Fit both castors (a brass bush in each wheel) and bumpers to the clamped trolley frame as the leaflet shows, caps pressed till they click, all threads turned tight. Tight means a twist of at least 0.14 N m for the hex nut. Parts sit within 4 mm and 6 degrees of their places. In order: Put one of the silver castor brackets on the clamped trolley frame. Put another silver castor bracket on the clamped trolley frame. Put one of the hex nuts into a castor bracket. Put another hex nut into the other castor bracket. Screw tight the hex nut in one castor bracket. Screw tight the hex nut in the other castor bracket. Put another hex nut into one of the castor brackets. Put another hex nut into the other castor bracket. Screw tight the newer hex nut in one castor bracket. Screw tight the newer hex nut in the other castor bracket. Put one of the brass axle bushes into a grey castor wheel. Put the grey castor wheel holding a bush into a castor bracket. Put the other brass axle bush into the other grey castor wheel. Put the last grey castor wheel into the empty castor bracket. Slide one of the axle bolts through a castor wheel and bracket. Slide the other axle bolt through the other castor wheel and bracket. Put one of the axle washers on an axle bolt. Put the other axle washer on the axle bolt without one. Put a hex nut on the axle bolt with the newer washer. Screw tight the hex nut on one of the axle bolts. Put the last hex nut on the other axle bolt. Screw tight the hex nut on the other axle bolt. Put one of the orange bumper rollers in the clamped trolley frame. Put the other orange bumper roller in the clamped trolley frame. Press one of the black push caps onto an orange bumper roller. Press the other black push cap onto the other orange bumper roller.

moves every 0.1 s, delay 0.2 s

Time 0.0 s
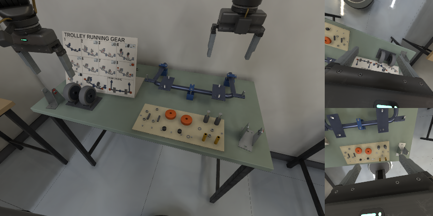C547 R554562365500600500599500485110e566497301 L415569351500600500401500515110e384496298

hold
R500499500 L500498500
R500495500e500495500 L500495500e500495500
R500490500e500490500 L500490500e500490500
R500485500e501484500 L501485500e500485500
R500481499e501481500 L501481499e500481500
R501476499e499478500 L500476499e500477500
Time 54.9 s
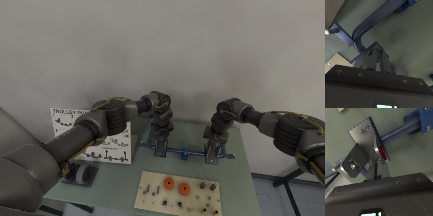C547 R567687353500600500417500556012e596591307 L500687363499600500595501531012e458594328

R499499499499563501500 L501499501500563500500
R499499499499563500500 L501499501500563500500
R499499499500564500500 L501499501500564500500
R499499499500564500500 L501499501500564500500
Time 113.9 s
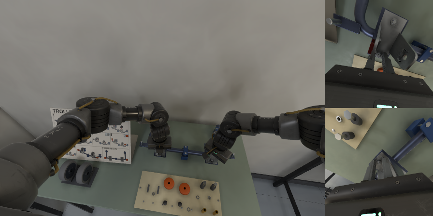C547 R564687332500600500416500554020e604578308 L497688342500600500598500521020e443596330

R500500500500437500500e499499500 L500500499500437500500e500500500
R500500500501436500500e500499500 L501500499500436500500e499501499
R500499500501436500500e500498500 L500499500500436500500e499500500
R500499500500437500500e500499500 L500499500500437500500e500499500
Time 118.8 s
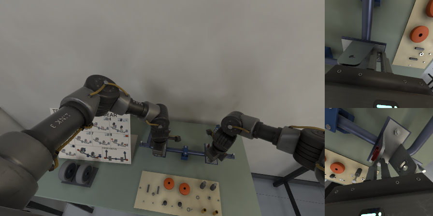C547 R564688332500600500594500535012e609595298 L497688342500600500460500408012e451578335

R499499500500524500500 L499499500500524500500
L500499500500511500500
hold
hold
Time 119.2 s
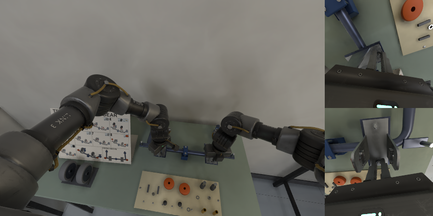C547 R564688332500600500600500499012e609596298 L497688342500600500429500430013e452578335

R499499500500508501500 L500499500500501500510
R499499500500515501500 L500499500500501500507
R499499500500519500500
R500499500500518500500 L499497499
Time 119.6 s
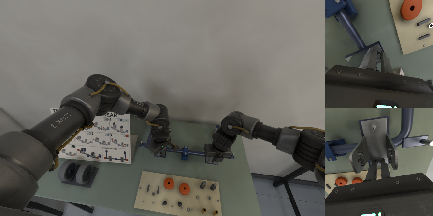C547 R564688332500600500600500491012e609596298 L497688342500600500428500430023e452578335

R500499499500512500500 L499488499
R499499499500506500500 L499475500
L500459500
L500452499
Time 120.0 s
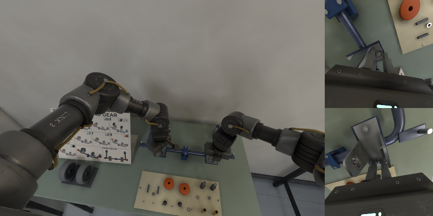C547 R564688332500600500597500475013e609597297 L497683342500600500428500431020e451574336

L499465499
hold
hold
L500500500
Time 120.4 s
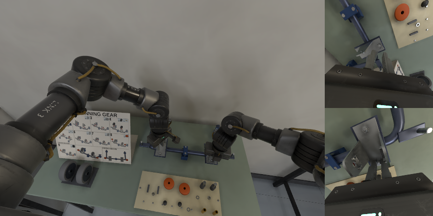C547 R564688332500600500597500474013e609597297 L497670342500600500428500431020e448565338

hold
hold
hold
R499499500500500500510 L487497497500496500535
R499499500500500500507 L473494493500491500500
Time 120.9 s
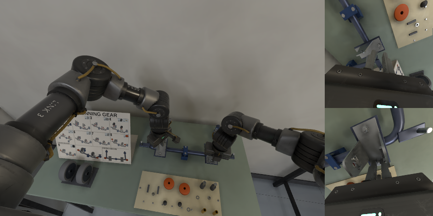C547 R564688332500600500597500474013e609597297 L497670342500600500428500431020e448565338

L456489490500481499500
R499498499 L447485487500473499500
R500493499 L441484486500467500500
R500486499500499500500e505486505 L441484485500465500500
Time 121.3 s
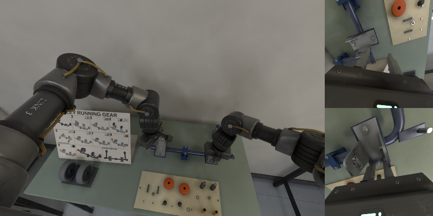C547 R564687332500600500597500474020e609597297 L483666339500600500445500416055e432562339

R499472495500494500500e509469511 L442485485500464500500
R496462487500485500500e511455515 L441486485499463500500
R490470469500471500500e510464510 L440488485499462501500
R484487452499458500506e505478506 L439489484499462500500
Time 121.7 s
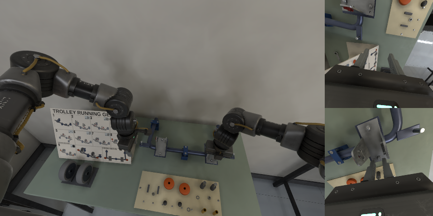C547 R563678330500600501598500483020e611587301 L460660333501600501491501400055e407559335

R481500441499451500500e499494503 L440491484500461500500
R481504439499450500500e494504502 L440492484500460500500
R480506438499451500500e486503507 L440494485499459501500
R480508439500451500500e478505510 L439496486499458501500
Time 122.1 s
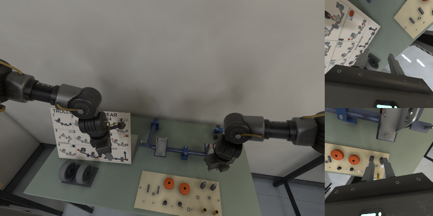C547 R557675310500600501591500542026e612582303 L436656327501600500543500410055e384557323

R480511441500451500500e473513509 L439500485500456500500
R481516443499453500500e471525504 L441504485500454500500
R486522458499465500500 L451511487500455500500
R492525475500479500500 L464518491500460501500
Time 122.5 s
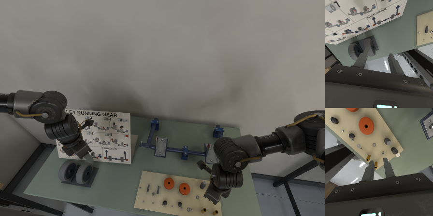C547 R549680286500600500546500589026e603587305 L413656321501600500587499450055e363556304

R498519491500491500500 L481525495500475501500
L494529499
L500531501500498500500
L500530501500500500500
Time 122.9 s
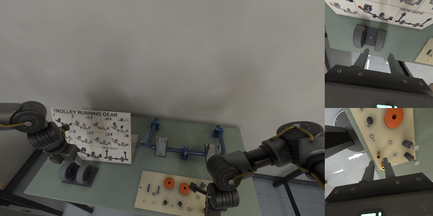C547 R547687280500600500527500596026e599595304 L403665319500600500599500486055e358561297

L500525500
R500500499 L500519499
L501510499
L501504500
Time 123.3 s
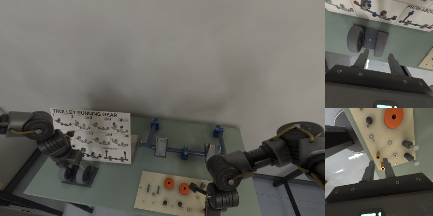C547 R547686280500600500528500596026e600595304 L403675319500600500599500486055e360566299

hold
hold
hold
R499506500 L500504500
R499513499 L501510500
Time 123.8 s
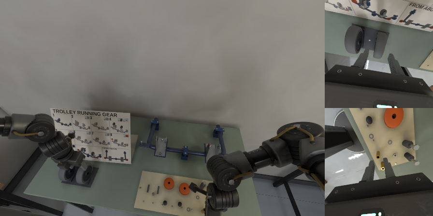C547 R547687280500600500528500596026e600595303 L403676319500600500599500486055e360566299

R499519499 L501515500
R499521499 L501517500
R499518499 L500517499
R500513499 L500516499
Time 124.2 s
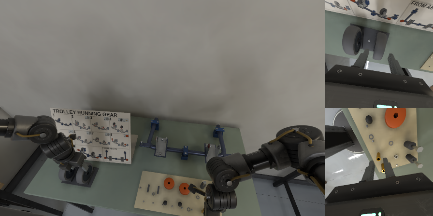C547 R547692280500600500528500596026e600600301 L403681319500600500599500486055e362569301

R500506500 L500512500
L500509500
L501505500
hold
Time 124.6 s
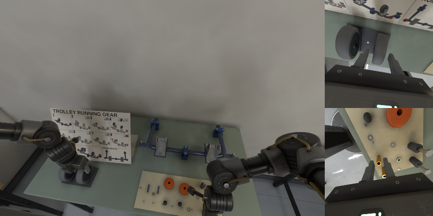C547 R547697280500600500528500596026e600602299 L403686318500600500599500486055e363572302

L500500500
R500500500500500500474
hold
hold
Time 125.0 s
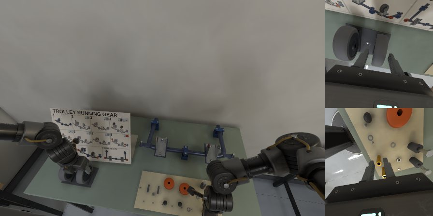C547 R547697280500600500528500596026e600602299 L403687319500600500599500486055e364573302

hold
L500500500500501500460
L500500500500501500460
L500500500500500500460
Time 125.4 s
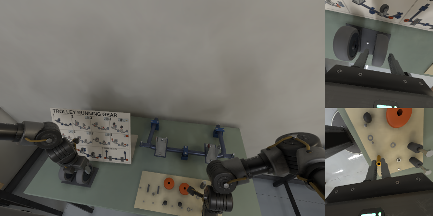C547 R547697280500600500528500596012e600602299 L403687319500600500599500485055e364573302

L500500500500500500460
L500500499500500500470
hold
hold
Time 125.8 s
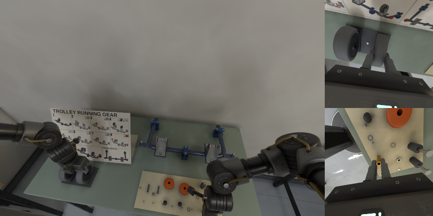C547 R547697280500600500528500596012e600602299 L403687319500600500599500485030e363573302

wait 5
R500494500 L501494500
R500486500500500501500 L501485500
R497470502501502504500e507480509 L501468500
R493459505501504509500e518473506 L502455500
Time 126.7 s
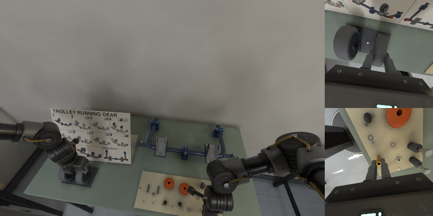C547 R547694280499600500528500596012e601601300 L403685318500600500599500485030e363572301

R482459511501508520500e543479487 L515450499
R473468517501512529500e565493464 L530454499
R469476524501514535500 L548466499
R468480528501515537500 L559477500
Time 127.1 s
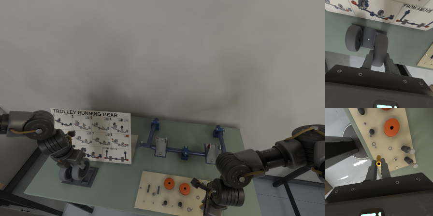C547 R541680283478597502536506593012e615593297 L409668318501600500599499485030e362563301

R467484530499514538500 L564488499
R465485530498513538500 L563493499
R464486530497512538500 L562496498500501500500
R463486529496511538500e497528475 L563497499e567503543
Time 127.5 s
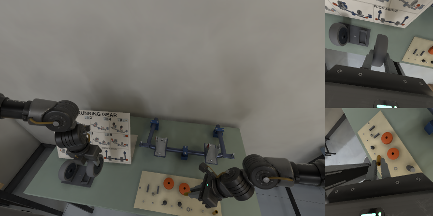C547 R526673294435576509545528585012e630600277 L431661318500600500599500485030e377564318

R464486529494509538500 L564497498e569501538
R463486529493507538500 L565497499e570501531
R459487529492506538500 L564496498e569502524
R455488527492504537500 L561495499e567502517
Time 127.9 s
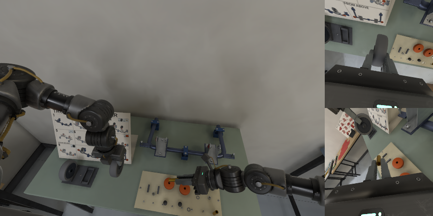C547 R512667305408537513533555576012e626611270 L456661317499600500599501484030e404565333

R458491521494503527500 L551495498e555500511
R464495513497502515500 L539495498e542499506
R478498506499501506500 L522496499e523497503
R491500502
